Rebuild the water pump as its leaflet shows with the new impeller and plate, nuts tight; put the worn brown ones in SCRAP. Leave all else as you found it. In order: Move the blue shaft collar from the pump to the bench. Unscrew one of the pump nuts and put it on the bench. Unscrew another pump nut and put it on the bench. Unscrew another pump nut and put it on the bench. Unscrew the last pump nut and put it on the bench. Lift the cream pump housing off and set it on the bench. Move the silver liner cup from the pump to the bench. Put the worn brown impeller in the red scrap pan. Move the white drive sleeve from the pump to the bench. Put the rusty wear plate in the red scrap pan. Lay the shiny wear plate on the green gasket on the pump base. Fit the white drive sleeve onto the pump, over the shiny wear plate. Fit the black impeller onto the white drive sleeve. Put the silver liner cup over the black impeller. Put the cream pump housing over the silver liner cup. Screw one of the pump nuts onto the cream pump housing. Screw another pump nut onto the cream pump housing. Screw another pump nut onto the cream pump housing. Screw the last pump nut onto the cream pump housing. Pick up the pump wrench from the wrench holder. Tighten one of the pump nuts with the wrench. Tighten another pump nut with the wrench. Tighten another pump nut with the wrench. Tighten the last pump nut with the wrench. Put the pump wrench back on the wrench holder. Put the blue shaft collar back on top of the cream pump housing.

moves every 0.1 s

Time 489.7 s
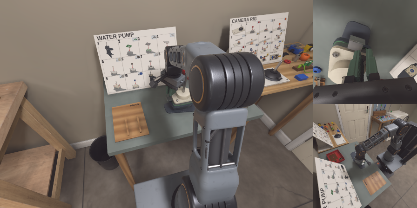C548 R518624378500600500428500570009e529542300 E486549

R500500502500513500500
R498500504500536500500
R498500507500554500500
R498500508500561500500
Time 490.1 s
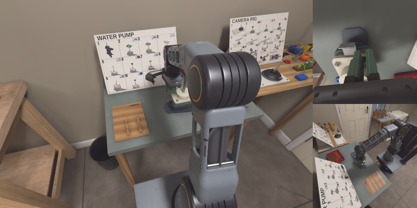C548 R517624379500600500476500597009e529543302 E486549

R500500508500562500500
R502500508500561500500
R504500507500561500500
R505500506500562500500
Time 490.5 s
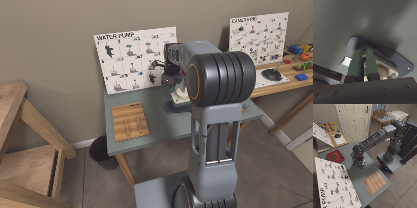C548 R518624382500600500560500580009e529544304 E486549

R506500505500558500500
R506500503500550500500
R505500502500536499510
R503500501500517499506
